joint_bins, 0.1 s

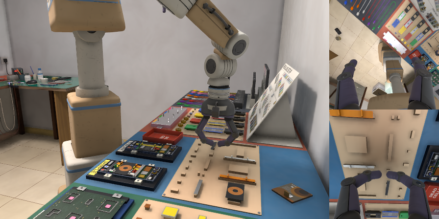R joints 23 59 -54 82 -59 -24 -42, 269 -459 843, 0 0 -100, -73 68 1, 9, tips 0 -13 130, 0 13 131. L joints 133 1 -116 81 -73 46 -103, 397 99 1287, 0 0 -100, 0 -100 0, 126, tips 0 75 146, 0 -74 147. Torso joints 685. Base. Camera -168 -1044 1145, 41 88 -26, 91 -42 0

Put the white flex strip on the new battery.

140 121 126 102 126 135 112 18 128 128 128 128 128 128 128 128 128 128 128 128 128 255 128 128 128 128 128 128 128 128 128 128
